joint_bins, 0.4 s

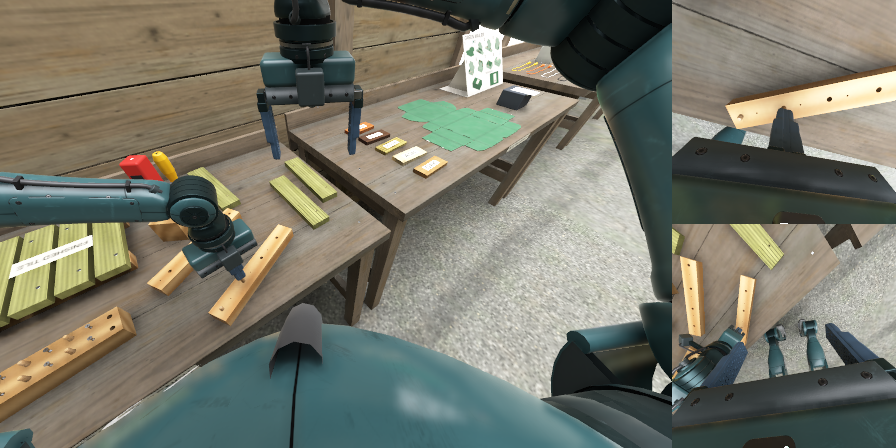R joints 116 15 -92 83 -66 98 -110, 444 -17 317, 0 0 -100, 0 -100 0, 110. L joints 101 44 -117 118 87 -69 109, 385 170 66, 0 0 -100, 58 -81 0, 0. Torso joints 331. Base. Camera 108 -10 498, 67 -8 -73, -12 -99 0

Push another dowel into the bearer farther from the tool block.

127 127 128 126 128 128 127 255 118 125 125 123 119 134 129 0 128 128 128 128
